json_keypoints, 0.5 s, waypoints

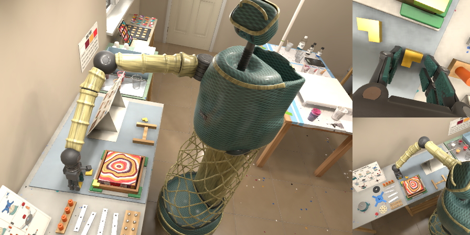R 826 -133 836, -1 0 -100, 56 83 0, 50. Base. Camera 890 648 2067, -46 -57 -68, -85 50 16
{"arm": {"points": [827.0, -133.2, 956.5, 806.6, -162.2, 836.6, 845.3, -104.2, 836.3]}, "base": [0.0, 0.0, 0.000]}

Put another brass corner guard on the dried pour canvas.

{"arm": {"points": [819.4, -139.3, 973.1, 820.0, -174.5, 853.3, 817.6, -104.8, 853.0]}, "base": [-0.1, 0.0, 0.000]}
